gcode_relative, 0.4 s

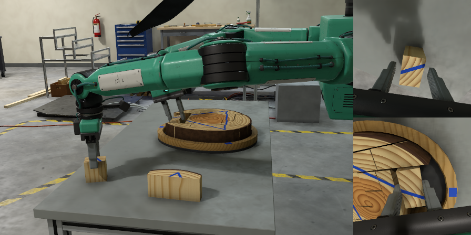R 620 69 68, -27 -1 -96, 96 5 -27, 36. L 742 447 51, 0 0 -100, -39 92 0, 57. Camera 243 1321 441, 28 -92 -27, -96 -28 -3

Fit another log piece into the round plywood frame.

T1 G91 G1 X-0.4 Y0.4 Z-5.5 A0.0 B0.0 C0.0 S25.7
T2 G91 G1 X0.0 Y-0.7 Z0.1
